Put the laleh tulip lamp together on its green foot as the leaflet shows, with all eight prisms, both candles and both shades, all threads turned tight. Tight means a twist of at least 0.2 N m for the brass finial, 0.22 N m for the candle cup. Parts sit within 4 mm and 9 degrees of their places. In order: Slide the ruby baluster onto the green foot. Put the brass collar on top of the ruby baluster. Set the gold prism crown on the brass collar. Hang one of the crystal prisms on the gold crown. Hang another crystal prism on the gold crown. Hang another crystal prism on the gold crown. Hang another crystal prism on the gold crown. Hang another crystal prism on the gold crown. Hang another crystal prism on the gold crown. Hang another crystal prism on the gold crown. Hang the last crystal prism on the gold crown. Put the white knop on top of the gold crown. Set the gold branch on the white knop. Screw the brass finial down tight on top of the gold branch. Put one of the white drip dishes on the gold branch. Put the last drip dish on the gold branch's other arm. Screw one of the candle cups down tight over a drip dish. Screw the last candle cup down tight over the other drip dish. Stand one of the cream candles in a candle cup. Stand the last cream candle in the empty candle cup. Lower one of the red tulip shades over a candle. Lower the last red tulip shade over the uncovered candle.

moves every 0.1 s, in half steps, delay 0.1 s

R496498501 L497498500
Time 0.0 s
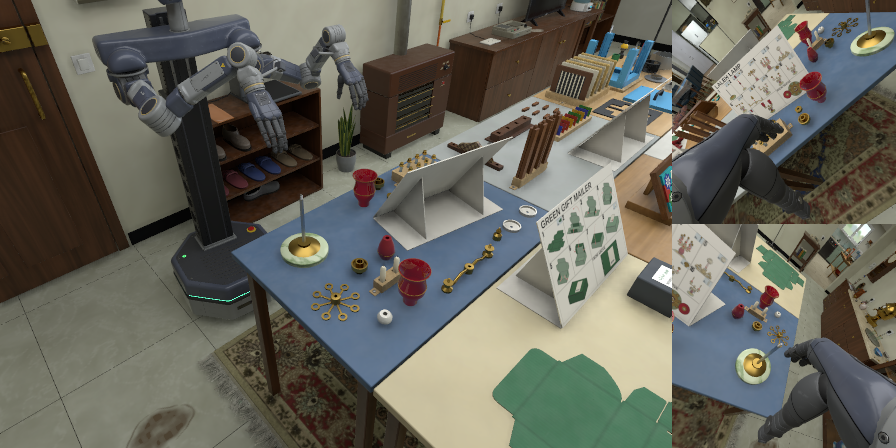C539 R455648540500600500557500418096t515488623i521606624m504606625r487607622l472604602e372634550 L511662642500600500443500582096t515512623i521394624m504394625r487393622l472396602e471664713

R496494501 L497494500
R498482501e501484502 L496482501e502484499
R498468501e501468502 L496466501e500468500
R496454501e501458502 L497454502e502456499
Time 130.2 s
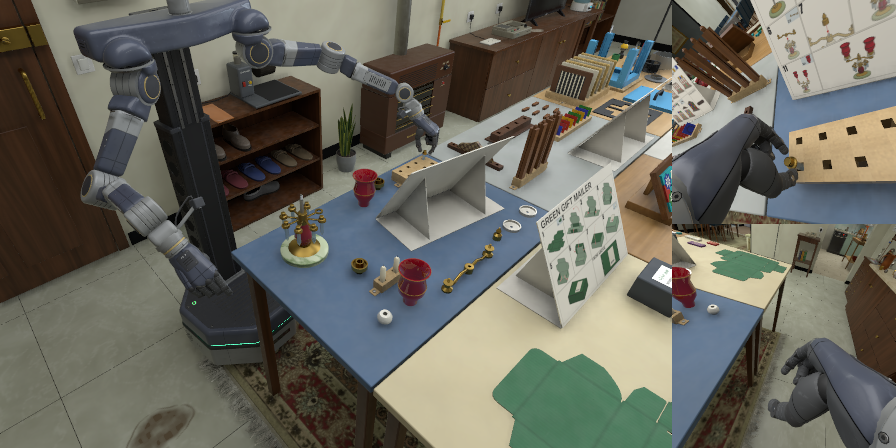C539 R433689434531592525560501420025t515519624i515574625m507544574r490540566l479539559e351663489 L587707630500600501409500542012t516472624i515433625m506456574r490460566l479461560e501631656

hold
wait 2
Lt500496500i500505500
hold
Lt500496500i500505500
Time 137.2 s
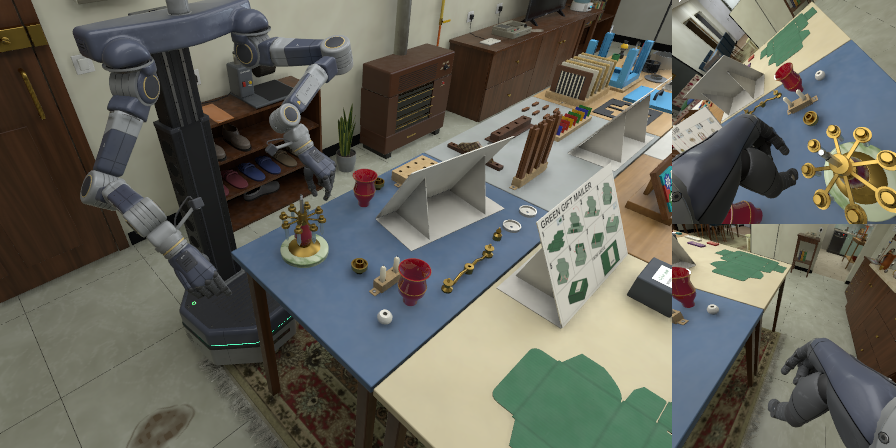C539 R433690434532591525560501420025t515519624i515574625m507544574r490540566l479539559e351664489 L490677514504600502416502554012t516472624i516434625m507456567r490458559l478460553e508608588

L545408489m500500502r500500504e506430537
L546416490m500500502r500500502l500500502e503432536
L540432491m500500502r500500502e500440535
L531452491r500500502
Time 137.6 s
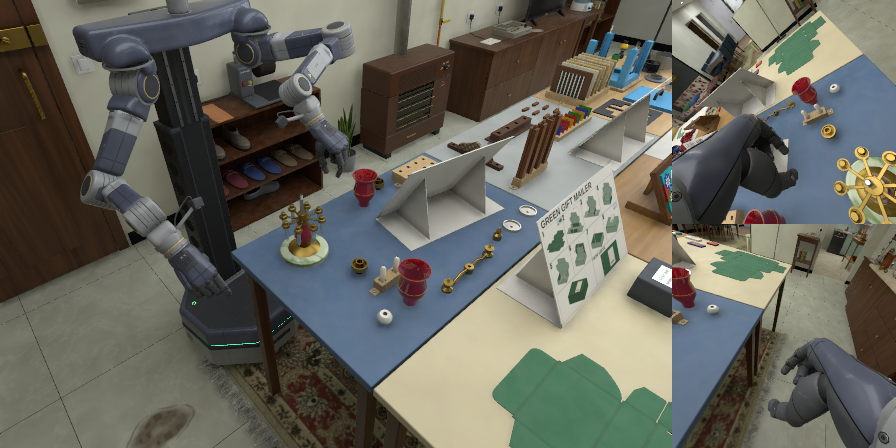C539 R433689434532591525560501420025t515519624i515574625m507544574r490540566l479539559e351663489 L499657513504600503416502554012t516472624i515434625m507456570r490459564l478461557e509599594

L516474491m500500502l500500502
L507492492t499500500m499500502r500501501
Lr500501501
Lm500500502l501500501
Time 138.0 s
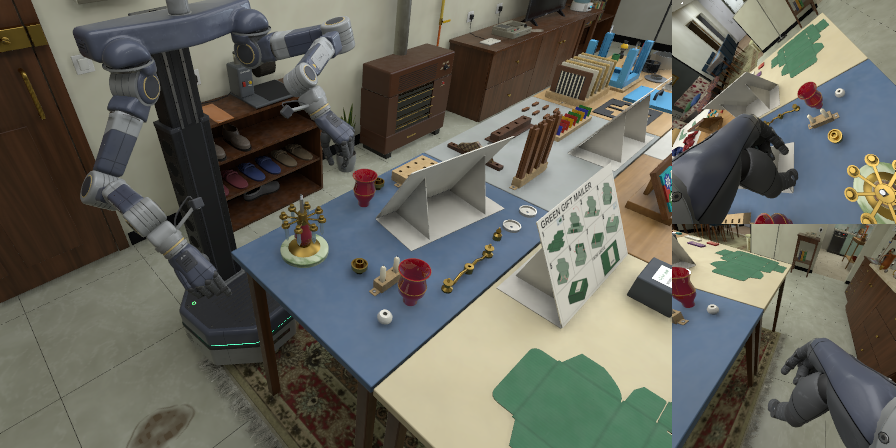C539 R433689434532591525560501420025t515519624i515574625m507544574r490540566l479539559e351664489 L502652513504600503416502554012t515472624i515434625m506456573r490459566l478461559e509596595

L503502497m500500501
hold
B501502499
B506506497
B513513494
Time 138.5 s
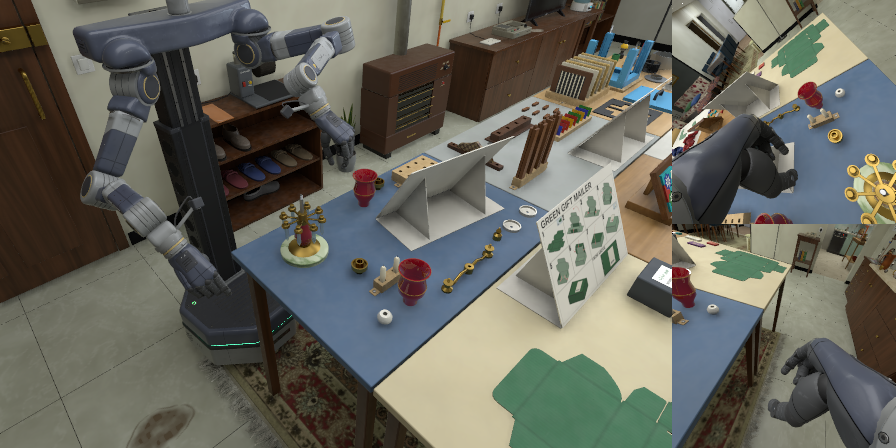C539 R433689434532591525560501420025t515519624i515574625m507544574r490540566l479539559e351664489 L502652513504600503416502554012t515472624i515434625m506457574r490460566l479461560e509596595

B520520491
L513506494 B526527488
B531532486
B536537484
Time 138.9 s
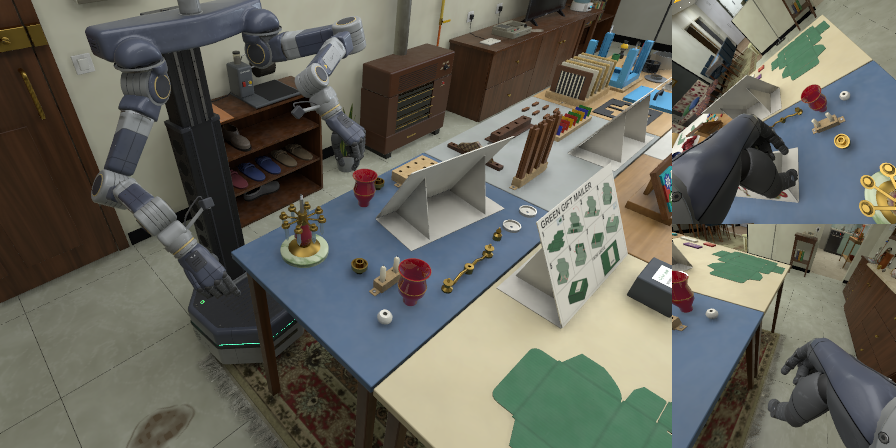C539 R440689434532591524558501419025t515519624i515574625m507544574r490540566l479539559e360664491 L511652511504600503418502557012t515472624i515434625m506457574r490460566l479461560e521596593

B540541482
B543544480
B545546479
B547547478
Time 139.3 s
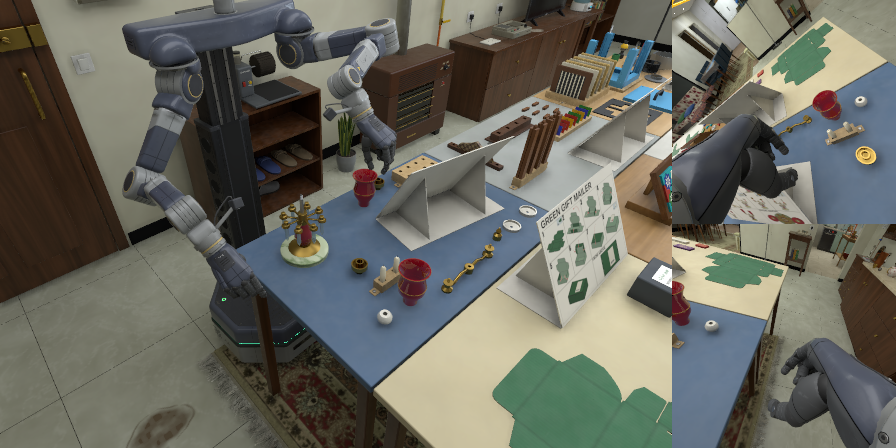C539 R456689433534591523554501416025t515519624i515574625m507544574r490540566l479539559e379664494 L531652506504600502421502561012t515472624i515434625m506457574r490460566l479461560e545596587

B548548478
B547548478
B548546478
B551542481
